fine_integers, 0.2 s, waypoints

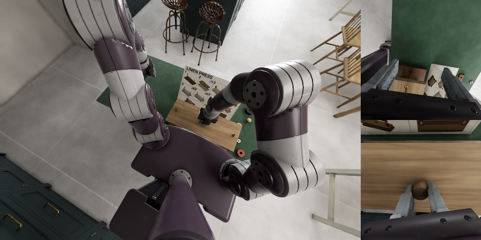R 274 15 194, 0 6 -100, 20 -98 -6, 31. L 306 385 309, 0 0 -100, 100 1 0, 92. Base. Camera -8 27 856, 32 16 -93, 45 -89 0
27371,1452,19437,-30688,-3041,-70,3113,30627,38460,30882,22053,22358,58,9193,0,0,0

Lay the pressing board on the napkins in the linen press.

27352,1382,19261,-30816,-3052,-53,2113,30594,38446,30897,22029,22332,65,9193,-10,3,0
